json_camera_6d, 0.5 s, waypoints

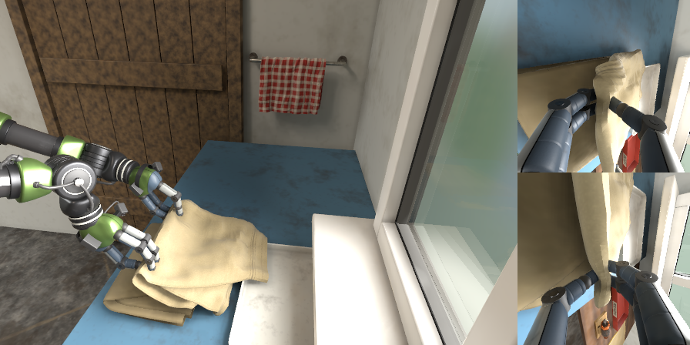R -234 191 662, 73 63 27, 68 -62 -40, 2, tips 0 -12 145, 12 7 147, -12 6 147. L -217 106 817, 60 73 34, 77 -39 -51, 2, tips 0 11 143, 12 -8 146, -12 -8 146. Base. Camera 597, 2 -88 -48
{"right": {"position": [-0.234, 0.191, 0.662], "rotation": [0.083, -0.475, 0.876, 0.677, -0.618, -0.400], "gripper": 0.002, "thumb": [0.000, -0.012, 0.145], "index": [0.012, 0.007, 0.147], "middle": [-0.012, 0.006, 0.147]}, "left": {"position": [-0.217, 0.106, 0.817], "rotation": [0.242, -0.567, 0.787, 0.766, -0.386, -0.514], "gripper": 0.002, "thumb": [0.000, 0.011, 0.143], "index": [0.012, -0.008, 0.146], "middle": [-0.012, -0.008, 0.146]}, "base": [0.000, 0.000, 0.000]}

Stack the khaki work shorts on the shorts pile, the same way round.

{"right": {"position": [-0.283, 0.216, 0.681], "rotation": [0.083, -0.481, 0.873, 0.660, -0.630, -0.410], "gripper": 0.000, "thumb": [0.000, 0.019, 0.126], "index": [0.012, -0.018, 0.133], "middle": [-0.012, -0.020, 0.132]}, "left": {"position": [-0.266, 0.131, 0.835], "rotation": [0.238, -0.574, 0.783, 0.742, -0.413, -0.528], "gripper": 0.000, "thumb": [0.000, -0.016, 0.127], "index": [0.012, 0.017, 0.132], "middle": [-0.012, 0.016, 0.133]}, "base": [0.000, 0.000, 0.000]}
